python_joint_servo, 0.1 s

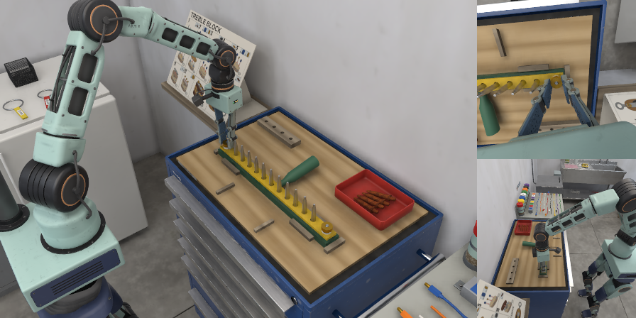R joints -30 35 -26 95 18 55 168, 540 102 72, -1 1 -100, -17 99 1, 25. Torso joints 439. Base. Camera -55 -866 905, 43 65 -63, 81 -58 -6
arm.servo_j([-0.519, 0.611, -0.447, 1.656, 0.317, 0.952, 2.930])
arm.gripper.move(0.025)
torso.move(0.439)
base.move(0.000, 0.000, 0.000)

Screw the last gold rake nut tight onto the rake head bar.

arm.servo_j([-0.522, 0.610, -0.451, 1.659, 0.320, 0.952, 2.944])
arm.gripper.move(0.040)
